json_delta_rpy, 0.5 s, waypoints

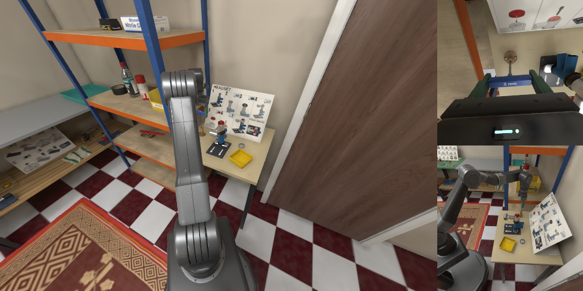R 731 -120 160, 1 0 -100, -65 -76 -1, 79. Base. Camera -79 -29 624, 72 -19 -67, -25 -97 0

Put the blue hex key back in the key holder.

{"arm": {"position": {"x": -1.4, "y": -0.1, "z": -11.7}, "rotation": {"roll": 0.1, "pitch": 0.6, "yaw": 0.2}, "grip": 0.63}}
